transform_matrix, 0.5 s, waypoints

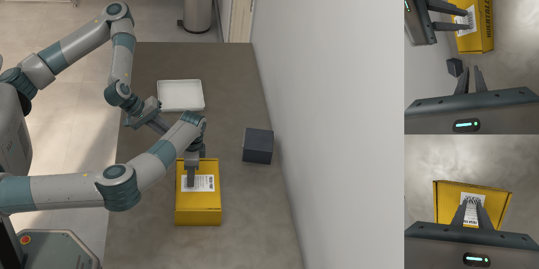R 681 1 105, 0 0 -100, -1 100 0, 30. L 615 153 167, 70 0 -72, -72 0 -70, 15. Base. Camera 658 -1040 1316, 4 72 -69, 100 -1 4
right matrix: -1.000 -0.009 0.003 0.681 -0.009 1.000 -0.002 0.001 -0.003 -0.002 -1.000 0.105; gripper: 0.030
left matrix: 0.004 -0.716 0.698 0.615 -1.000 -0.005 0.000 0.153 0.003 -0.698 -0.716 0.167; gripper: 0.015
base: 0.000 0.000 0.000

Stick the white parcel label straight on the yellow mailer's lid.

right matrix: -1.000 -0.009 0.000 0.668 -0.009 1.000 -0.001 0.001 0.000 -0.001 -1.000 0.092
left matrix: 0.005 -0.716 0.699 0.615 -1.000 -0.006 0.001 0.154 0.003 -0.699 -0.716 0.166
